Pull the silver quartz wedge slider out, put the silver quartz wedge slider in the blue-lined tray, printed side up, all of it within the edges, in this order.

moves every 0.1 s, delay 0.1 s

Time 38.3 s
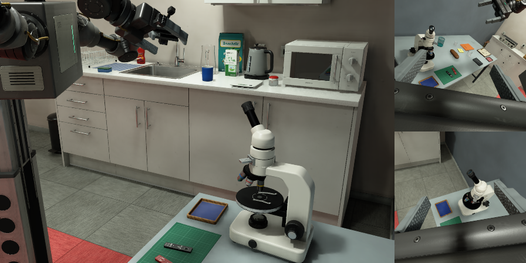C519 R484527492570553547569466436110e401484407 L475535601525517405406482472110e415556702

hold
R501504493500501501500
R502511483501502502500
R504519471502504502500
R505525461502506503500
R506530455502507504500
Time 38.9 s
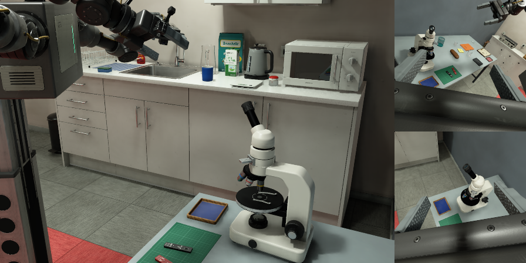C519 R485532484571554545567468433110e399492404 L475535602525517405406482472110e415556702

R507532455503507505500
R508535457503507505500
R510537459503508505500
R512540462503509506500e499558503
R514544465503510506500
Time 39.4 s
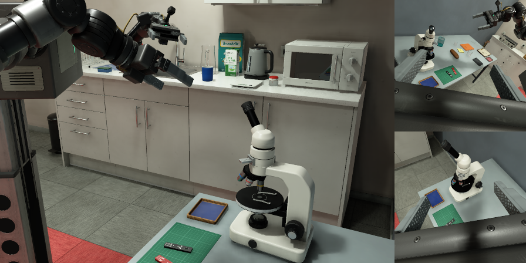C519 R489549463571557540561477424110e396529399 L475535601525517405406482472110e415556702

R517547474503511507500
R521548485503511507460
R522543497503511506460e514501503
R520536508502509505460e522516507
R519530517502507504460
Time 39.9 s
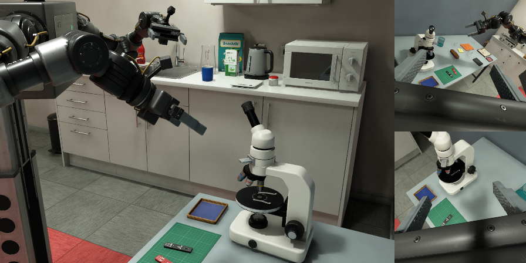C519 R498571455571563532549489414099e398540400 L475535601525517405406482472110e415556701

R520529524502507504460
R521530532502507504463
R523530538502507504500
R524530541502507504500
R523529539502506504500
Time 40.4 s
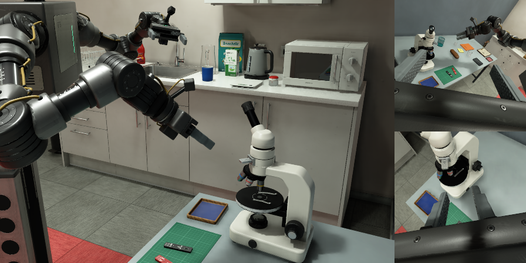C519 R509586469569567526539495408040e416558410 L475535601525517405406482472110e415556701

R522528535502506503500
R521525528502505503500
R521522521
R520517514501502501500
R517515510
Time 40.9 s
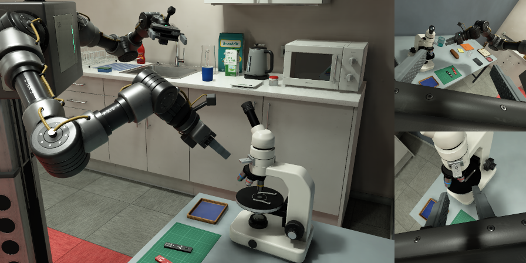C519 R520599484568570523532500405040e431571426 L475535602525517405406482472110e415556701

R512509505
hold
hold
hold
hold
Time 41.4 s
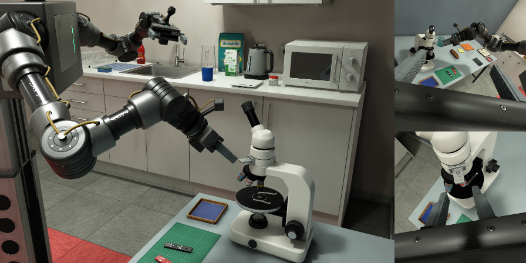C519 R524602486568570523531500405040e433574430 L475535601525517405406482472110e415556701

R508504502
R516509505
R522510507
R523507507
R520503507
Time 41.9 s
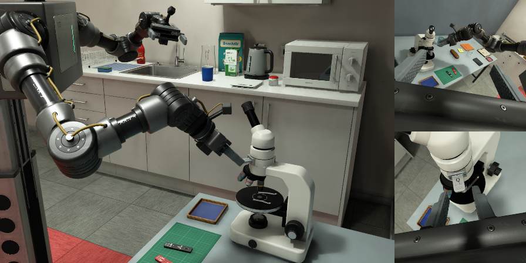C519 R530605487568570523532500405040e436576434 L475535601525517405406482472110e415556701

R515501505
R508500503
hold
hold
hold
R500499500500500500460
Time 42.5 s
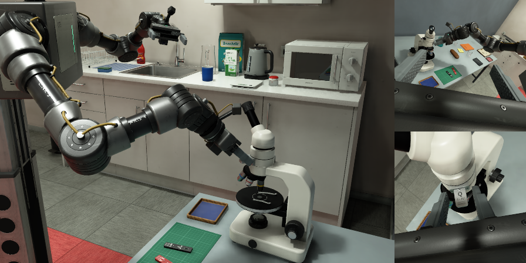C519 R536606489568570523532500405040e440576438 L475535601525517405406482472110e415556701

hold
hold
hold
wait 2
R497500499
R493500497
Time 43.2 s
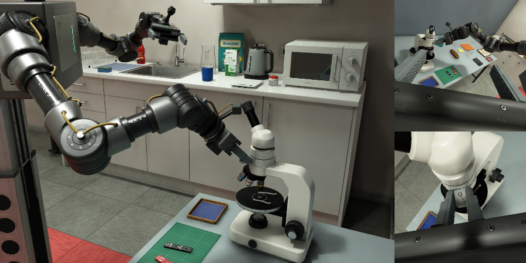C519 R536606489568570523532500405019e440576438 L475535601525517405406482472110e415556701

R488500496
R483500494
R479500493e486503490
R476500491
R474500491
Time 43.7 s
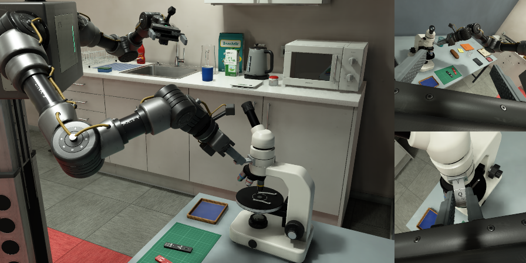C519 R530606488568570523531500405019e436576434 L476535602525517405406482472110e415556702

R475500491
R479500493
R483500494
R487500496
hold
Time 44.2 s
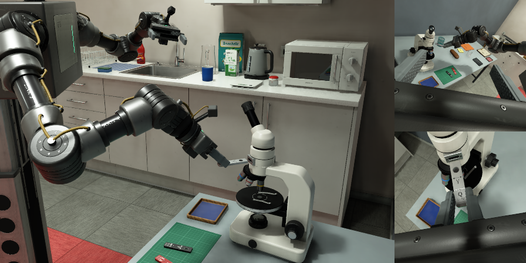C519 R519606484568570523531500405019e428576428 L475535601525517405406482472110e415556701

hold
R500500500
hold
R498501500
R489505501500498500500
R478512502500495500500
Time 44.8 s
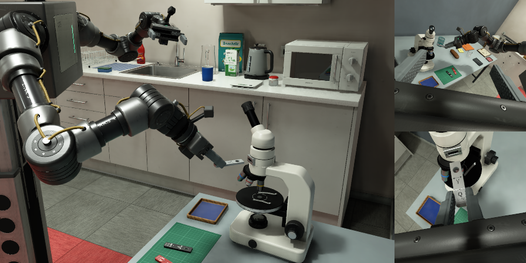C519 R517606483568570523532500405019e426576427 L475535602525517405406482472110e415556701

R471522508500492499500
R471530515500491499500
R476537523500490500500
R482540529500490500500
R488543533500491500500
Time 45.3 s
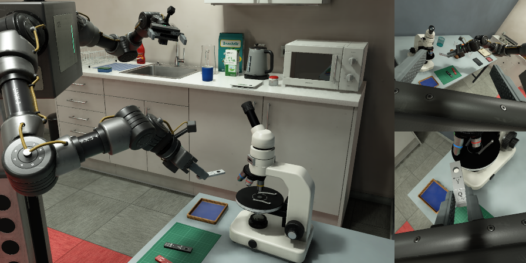C519 R505619490564570532545500411019e415581425 L475535601525517405406482472110e415556701

R491543535500491500500
R494541535500492499500e493529527
R496540535500492499500e495527529
R498539533500493500500
R500535531500494500500
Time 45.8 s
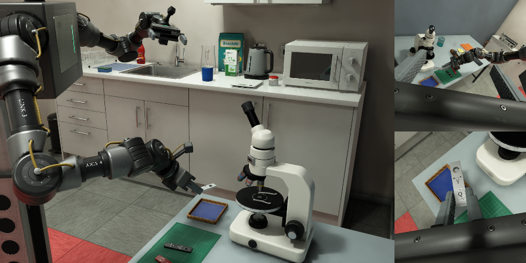C519 R501640507559570541557500418019e411594436 L475535601525517405406482472110e415556701

R501531527500495500500
R501525524500495500500
R501520518500496500500
R500516515500497500500
R501509508
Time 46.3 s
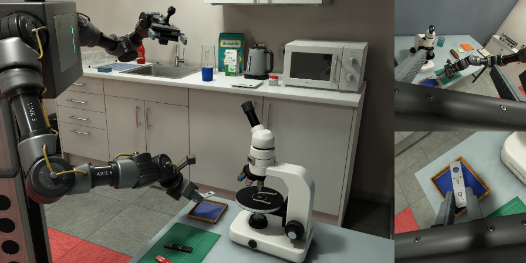C519 R502654519555570546564500423019e413601447 L475535602525517405406482472110e415556701

hold
hold
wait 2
R503506503
R507513506
R508518508500500501500
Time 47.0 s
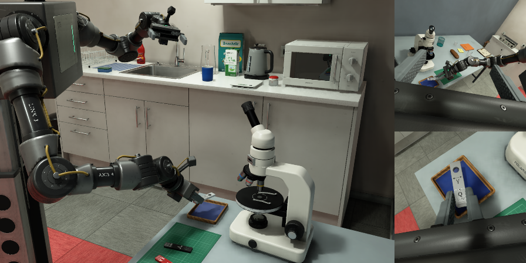C519 R502656521555570546565500424019e414602450 L475535601525517405406482472110e415556701

R508519507499500501500
R505519505
R503517503
R501514500
R500511500
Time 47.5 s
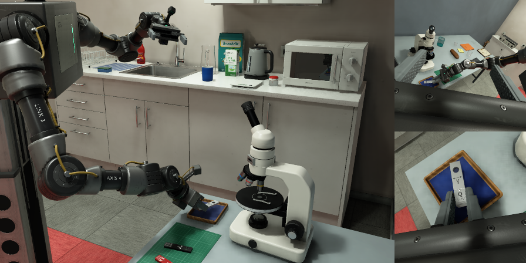C519 R506665524554571546565500424019e417604456 L475535602525517405406482472110e415556701

R499508500
R499505500
R500502500
hold
hold
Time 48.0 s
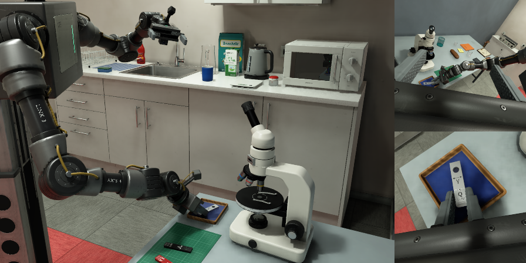C519 R506669524554571546565500424019e417604457 L475535602525517405406482472110e415556701

R500500499500500500514
hold
hold
hold
R500498500
R498491499e497500497
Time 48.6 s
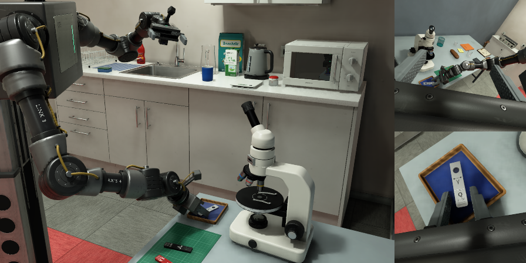C519 R506669524554571546565500424033e417604457 L475535602525517405406482472110e415556701

R496481497e495498491
R491472493e492495483
R487466488500500500527e491492476
R482466485e488491473
R482468484e489490474
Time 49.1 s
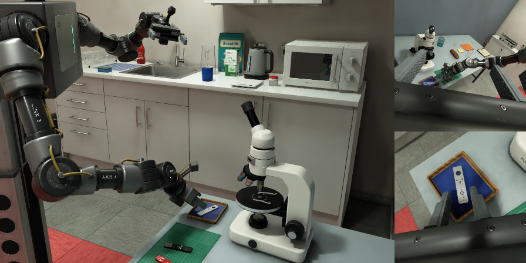C519 R503659521554571545565500424033e414602451 L475535602525517405406482472110e415556701

R483473486e490490477
R487478489e493491482
R492487494
hold
hold
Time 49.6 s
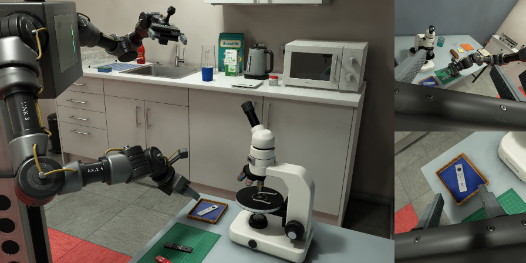C519 R495647515554571545565499424060e410598441 L475535601525517405406482472110e415556701

hold
hold
hold
hold
hold
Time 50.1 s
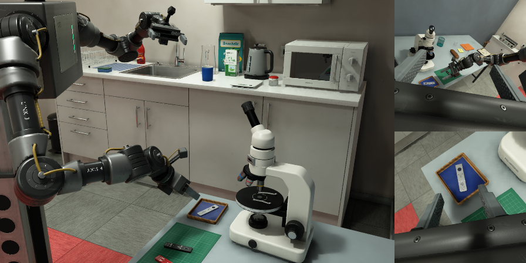C519 R495647515554571546565500424060e410598441 L475535601525517405406482472110e415556701

hold
hold
hold
hold
hold
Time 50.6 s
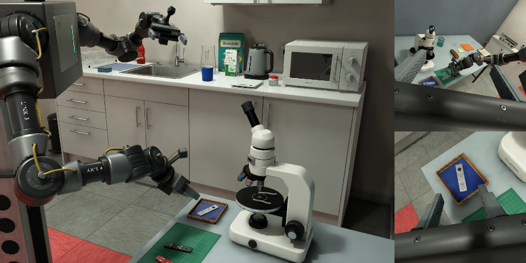C519 R495647515554571546565500424060e410598441 L475535601525517405406482472110e415556701

done
